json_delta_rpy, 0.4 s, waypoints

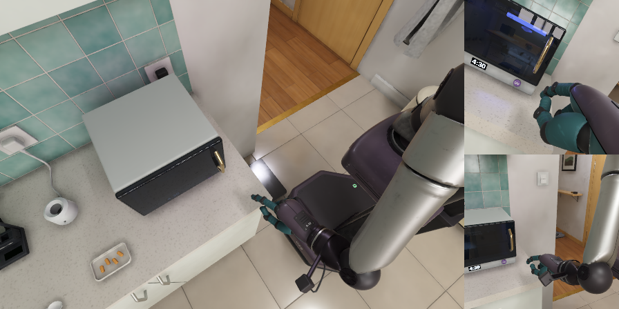R 118 453 56, 46 22 -86, 88 -3 47, 0, tips 33 78 94, 29 110 121, 5 40 64, -10 38 59, -22 38 55. Camera 29 600 714, 40 -22 -89, -54 -84 -3

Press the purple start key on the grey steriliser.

{"done": true}
